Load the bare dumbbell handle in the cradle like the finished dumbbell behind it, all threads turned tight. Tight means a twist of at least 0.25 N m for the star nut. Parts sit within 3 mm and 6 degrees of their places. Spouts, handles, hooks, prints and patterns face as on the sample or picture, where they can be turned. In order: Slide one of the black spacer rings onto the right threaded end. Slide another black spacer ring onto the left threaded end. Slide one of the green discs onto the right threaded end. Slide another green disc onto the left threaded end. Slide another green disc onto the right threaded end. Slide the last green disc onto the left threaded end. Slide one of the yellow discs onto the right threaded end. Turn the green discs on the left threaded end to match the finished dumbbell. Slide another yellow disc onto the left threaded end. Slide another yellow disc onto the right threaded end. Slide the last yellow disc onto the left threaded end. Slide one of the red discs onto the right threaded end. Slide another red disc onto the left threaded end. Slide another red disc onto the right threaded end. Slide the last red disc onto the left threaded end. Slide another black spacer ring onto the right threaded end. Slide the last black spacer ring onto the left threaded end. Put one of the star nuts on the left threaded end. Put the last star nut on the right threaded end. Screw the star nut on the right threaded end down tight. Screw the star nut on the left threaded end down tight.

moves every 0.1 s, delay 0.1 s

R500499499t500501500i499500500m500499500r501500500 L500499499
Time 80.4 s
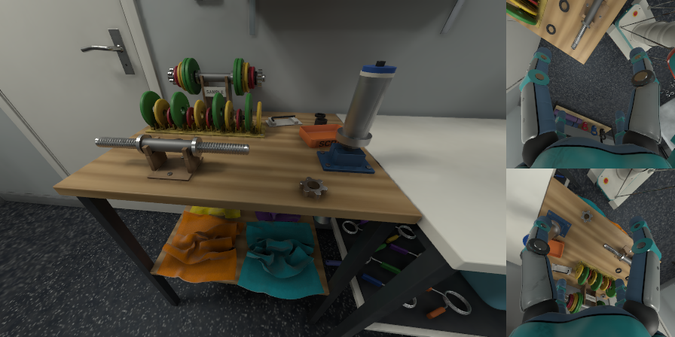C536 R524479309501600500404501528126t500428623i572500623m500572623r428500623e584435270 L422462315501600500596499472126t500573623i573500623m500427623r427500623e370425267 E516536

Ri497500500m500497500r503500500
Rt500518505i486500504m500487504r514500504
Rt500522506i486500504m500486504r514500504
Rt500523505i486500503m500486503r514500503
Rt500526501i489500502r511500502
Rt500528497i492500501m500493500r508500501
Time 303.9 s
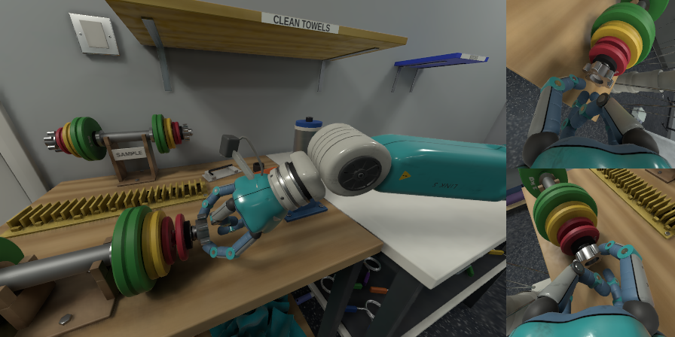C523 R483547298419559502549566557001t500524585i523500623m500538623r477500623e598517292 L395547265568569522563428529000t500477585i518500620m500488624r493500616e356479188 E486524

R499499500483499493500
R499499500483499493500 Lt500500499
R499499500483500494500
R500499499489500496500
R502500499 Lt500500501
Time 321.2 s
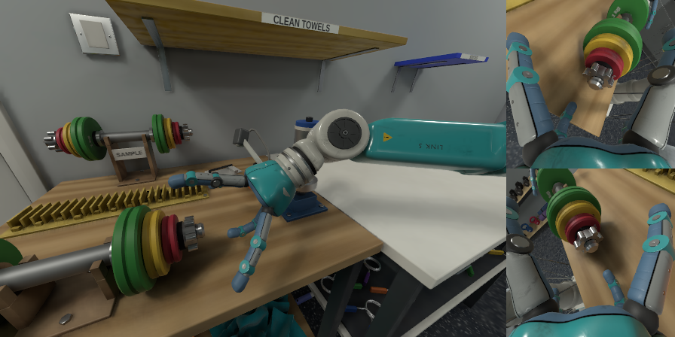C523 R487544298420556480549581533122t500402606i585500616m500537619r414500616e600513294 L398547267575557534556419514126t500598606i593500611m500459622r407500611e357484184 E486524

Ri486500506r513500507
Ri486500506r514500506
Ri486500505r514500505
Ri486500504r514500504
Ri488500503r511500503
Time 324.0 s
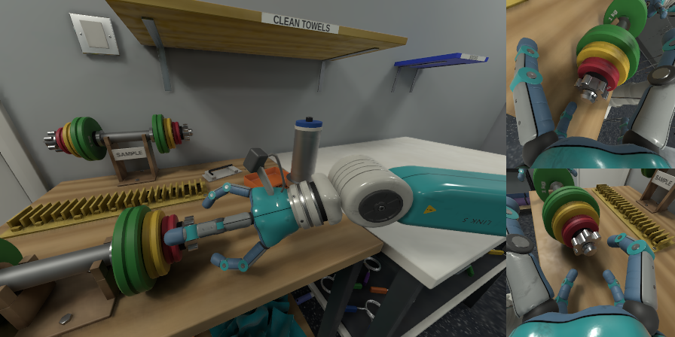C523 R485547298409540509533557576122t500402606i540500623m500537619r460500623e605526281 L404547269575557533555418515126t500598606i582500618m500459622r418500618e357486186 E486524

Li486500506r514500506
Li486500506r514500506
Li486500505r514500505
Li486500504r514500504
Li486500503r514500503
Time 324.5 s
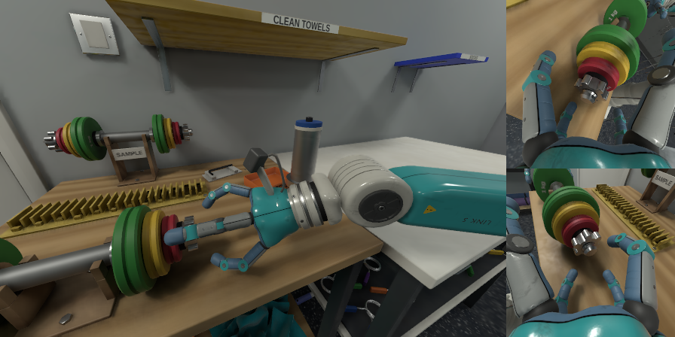C523 R485547298409540509533557576122t500402606i540500623m500537619r460500623e605526281 L404547269575557533555418515126t500598606i564500626m500459622r437500626e357486186 E486524

Li485500503r515500503
Li485500502r515500502
Li485500501r515500501
R500499499501500501500 Li485500500r515500500
R499499499504500501500 Li486500499r515500499
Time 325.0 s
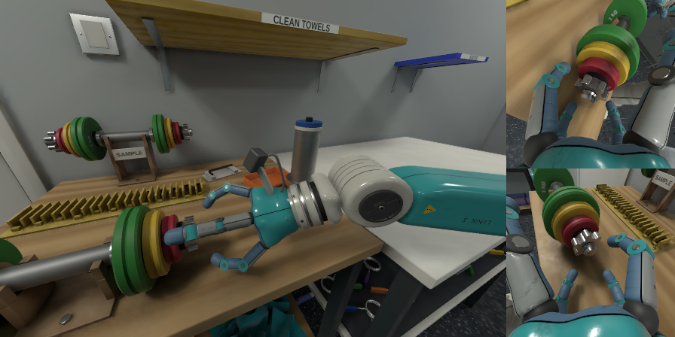C523 R485547298409539510532557576122t500402606i540500623m500537619r460500623e605526281 L404547269575557533555418515126t500598606i542500629m500459622r458500629e357486186 E486524

R498499499507500502500 Li486500499r514500499
R496500499513500505500 Li486500498r514500498
R494501499518500507500 Li486500497r514500497
R492500497517500506500e493521477 Li486500497r514500497
R491500496512500505500e490520478 Li487500496r513500496
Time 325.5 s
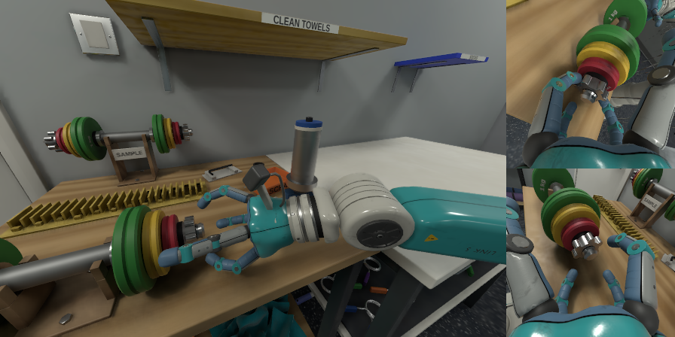C523 R482547297406528518528539588122t500402606i540500623m500537619r460500623e603534273 L404547269575557533555418515126t500598606i525500627m500459622r476500627e357486186 E486524

R490500496506501503500e489515485 Li487500495r513500495
R491499497e490511491 Li487500495r513500495
R495499498e494506496
Re498502499
hold
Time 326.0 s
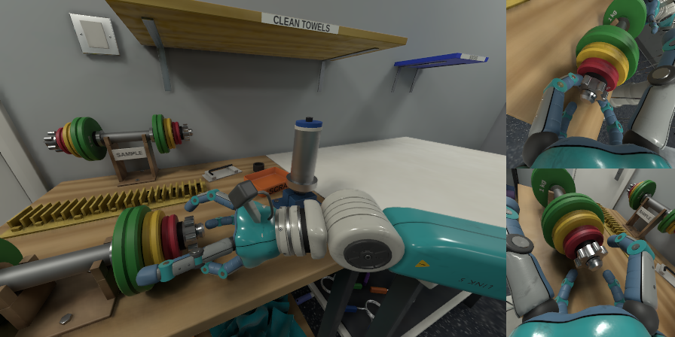C523 R479547296405524520528535589122t500402606i540500623m500537619r460500623e599538269 L404547269575557533555418515126t500598606i523500626m500459622r477500626e357486186 E486524

R500498500
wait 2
Ri492500501r507500501
Ri494500502r506500502
Ri487500498r513500498
Ri487500497r513500497
Ri487500497r513500497
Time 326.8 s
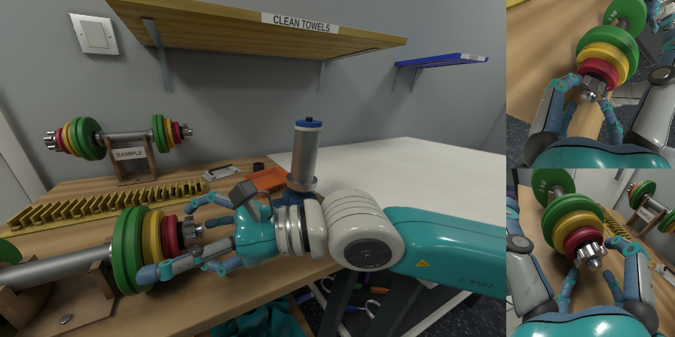C523 R479547296405524520528535589122t500402606i531500624m500537619r469500624e599538269 L404547269575557533555418515126t500598606i523500626m500459622r477500626e357486186 E486524

Ri487500496r513500496
Ri488500495r512500495
Ri488500495r512500495
Ri488500495r512500495
Ri488500495r512500495
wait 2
R500498498496499498500 L500499499505500502500
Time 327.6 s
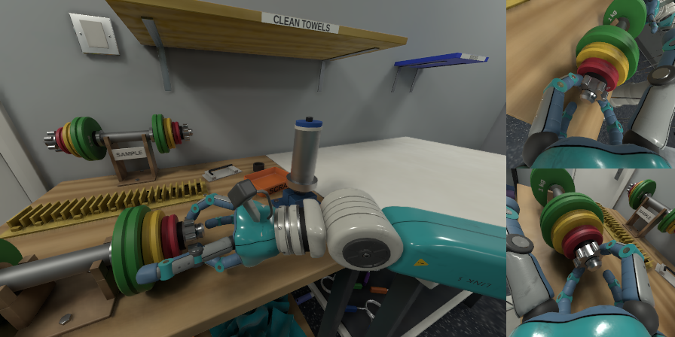C523 R478547296405524520528535589122t500402606i524500622m500537619r478500621e599538269 L404547269575557533555418515126t500598606i523500626m500459622r477500626e357486186 E486524

R500498498491499497500 L500499499509500504500
R500497498489500496500 L500500499511500504500
R500497498489500496500 L500500499511500504500
R500497499489500496500 L500500499511499504500
R500497499489500496500 L500500499511499504500e502500491
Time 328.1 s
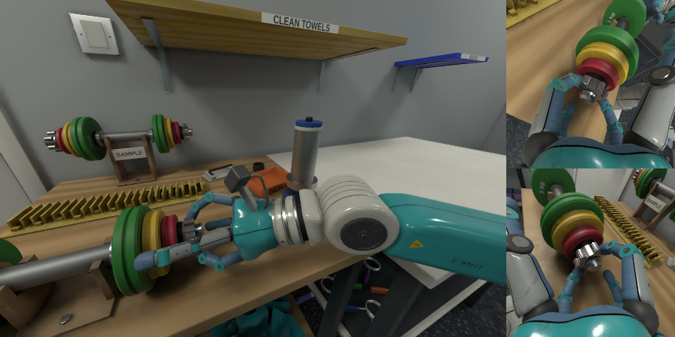C523 R478547296407533515530547583122t500402606i524500622m500537619r478500621e598536273 L404547269572555542560420501126t500598606i523500626m500459622r477500626e358486181 E486524

R500497499489500496500 L500500499511500504500
R500498499489499496500 L500499499511500505500
R500498499492500497500 L500499499509500504500
R500498499495500498500 L500500499506500502500
R500498499496500498500 L499499499504500501500
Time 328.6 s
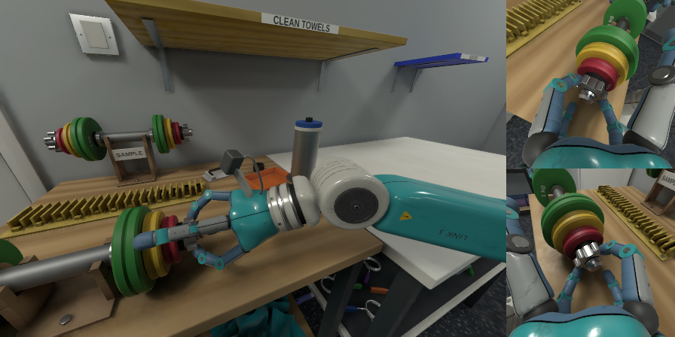C523 R478547296409541509533559574122t500402606i524500622m500537619r478500621e597534277 L404547269568552552566426488126t500598606i523500626m500459622r477500626e359487177 E486524

R500498499496500498500 L499499499504500501500
R500498499495500499500 L500499500504499502500
R500498499495500499500 L500499499504499502500
R500498499496500498500 L500499499504500502500
R500498499496500498500 L500500499504500501500
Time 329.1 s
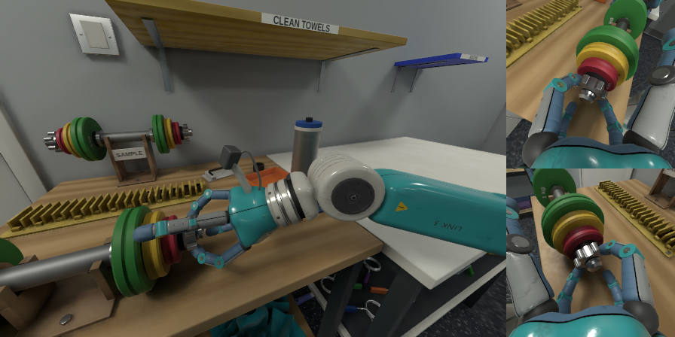C523 R478547296410544505535563570122t500402606i524500622m500537619r478500622e596533279 L404547269567550555568428484126t500598606i523500626m500459622r477500626e360489174 E486524

R500498499495500499500 L500500499504500501500
R500498499495500499500 L500499500504500502500
R500498499496500498500 L500499500504500502500
R500498499496500498500 L499500499504500501500
R500498499495500498500 L500500500505500502500
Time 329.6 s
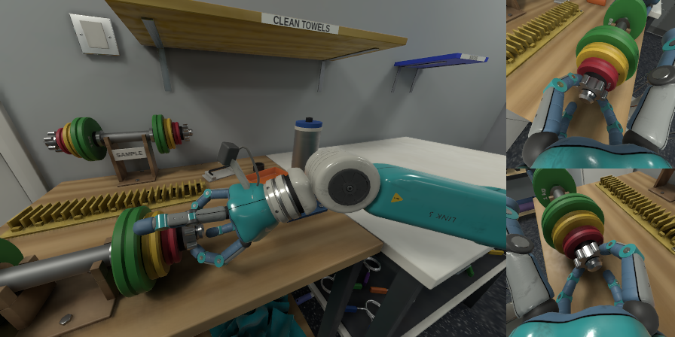C523 R478547296411546502536566566122t500402606i524500621m500537619r478500622e596532280 L404547268566548558569431479126t500598606i523500626m500459622r477500626e361491172 E486524

R500498500495500498500 L500499500505500502500
R500499499500500500500 L500499499500500500500
R500499499
hold
R500498499500500500500 L500499499500500500500
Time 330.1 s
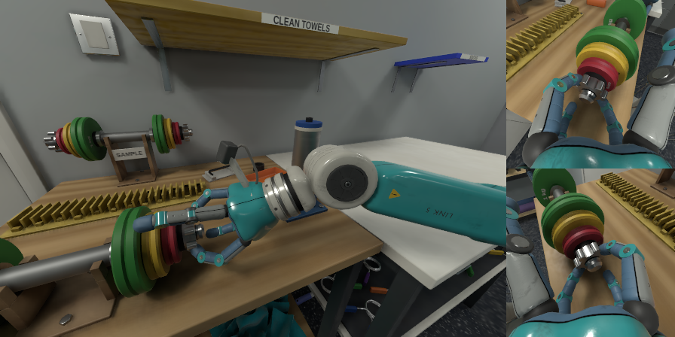C523 R478547296412547502537567565122t500402606i524500621m500537619r478500621e596531281 L405547268565547559570432477126t500598606i523500626m500459622r478500626e361491172 E486524

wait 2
L500499499503500501500
L500499499507500503500
L500500499509500503500
L500500499510500503500
L500499499508499503500
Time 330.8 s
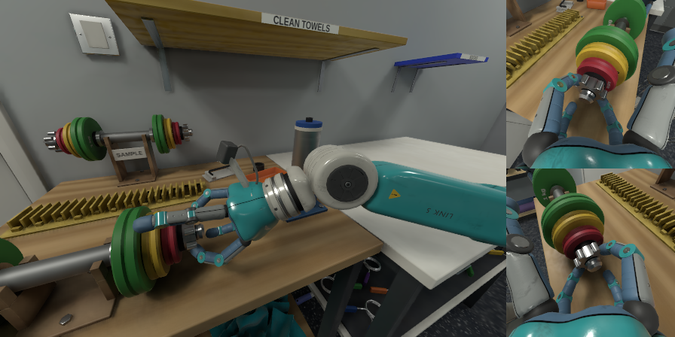C523 R478547296412547502537567565122t500402606i524500621m500537619r478500621e596531281 L405547268564544563572437471126t500598606i524500626m500459622r478500626e364496168 E486524

L500499500505499502500
L500499500504500502500
L500499500504500502500
L500499500504500501500
L500499500504500501500
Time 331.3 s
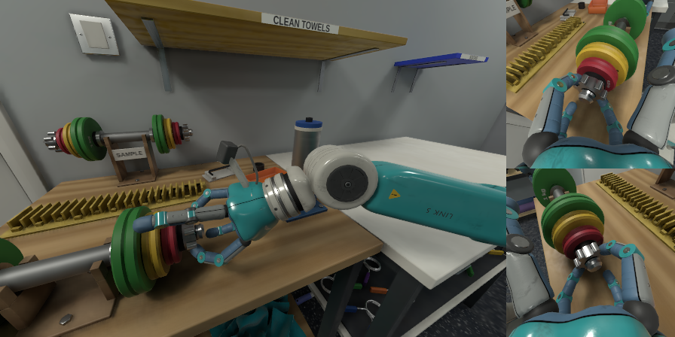C523 R478547296412547502537567565122t500402606i524500621m500537619r478500621e596531281 L405547268562541567574442466126t500598606i524500626m500459622r477500626e366499166 E486524

L500499500504500502500
R500499499500500500500 L500499499500500500500
hold
hold
hold
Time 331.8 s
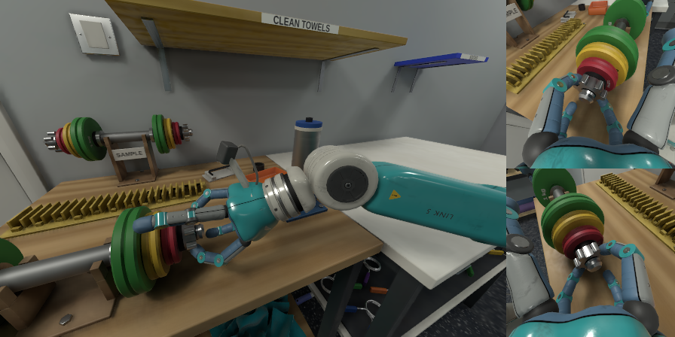C523 R478547296412547502537567565122t500402606i524500621m500537619r478500621e596532280 L405547268563540567574442466126t500598606i524500626m500459622r478500626e366499165 E486524

hold
R500498500497500499500 L500499499504500501500
R500498500494500497500 L500499499507500503500
R500498500492500497500 L500499499508500503500
R500499500492500497500 L500499499508500503500
